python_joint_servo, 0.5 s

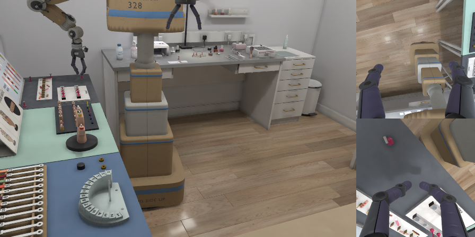R joints -4 78 -118 127 44 -42 12, -71 -391 830, -1 0 -100, 62 79 0, 14, tips 0 -16 146, 0 15 146. L joints 125 12 -104 91 -83 34 -103, 386 136 1187, 0 0 -100, 0 -100 0, 126, tips 0 75 146, 0 -74 147. Torso joints 613. Base. Camera 1802 -174 1412, -88 19 -43, 19 98 5
right.servo_j([-0.069, 1.361, -2.066, 2.219, 0.771, -0.726, 0.206])
right.gripper.move(0.014)
right.move_thumb(0.000, -0.016, 0.146)
right.move_index(0.000, 0.015, 0.146)
left.servo_j([2.177, 0.204, -1.821, 1.582, -1.450, 0.588, -1.803])
left.gripper.move(0.126)
left.move_thumb(0.000, 0.075, 0.146)
left.move_index(0.000, -0.074, 0.147)
torso.move(0.613)
base.move(0.000, 0.000, 0.000)

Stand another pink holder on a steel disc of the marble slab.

right.servo_j([-0.373, 1.104, -2.137, 1.873, 1.136, -0.579, -0.226])
right.move_index(0.000, 0.014, 0.146)
left.servo_j([2.175, 0.202, -1.824, 1.578, -1.448, 0.586, -1.805])
